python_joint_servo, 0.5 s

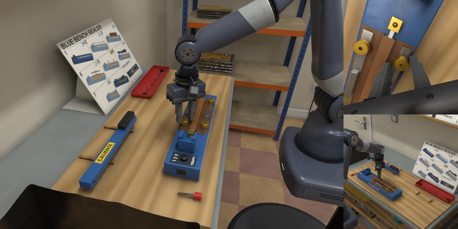R joints -10 33 87 0 61 59, 503 78 952, 0 0 -100, 75 66 -1, 31. Torso joints 488. Base. Camera 381 759 1408, 20 -82 -54, -97 -25 2
arm.servo_j([-0.174, 0.571, 1.510, -0.003, 1.065, 1.022])
arm.gripper.move(0.031)
torso.move(0.488)
base.move(0.000, 0.000, 0.000)

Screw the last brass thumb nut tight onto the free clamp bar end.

arm.servo_j([-0.172, 0.580, 1.513, 0.001, 1.054, 0.168])
arm.gripper.move(0.012)
